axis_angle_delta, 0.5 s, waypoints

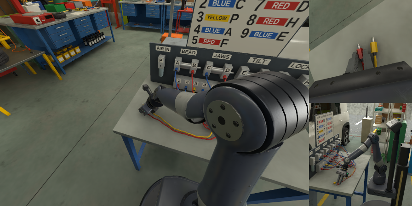R 410 370 17, 18 55 -82, 95 -31 0, 16. Base. Camera 17 178 531, 66 20 -73, 29 -96 0

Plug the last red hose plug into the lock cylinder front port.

position: 0.6 -2.5 6.4; rotation: -0.08 -0.02 -1.00 5.3; gripper: 0.0
base: 0.0 0.0 0.0
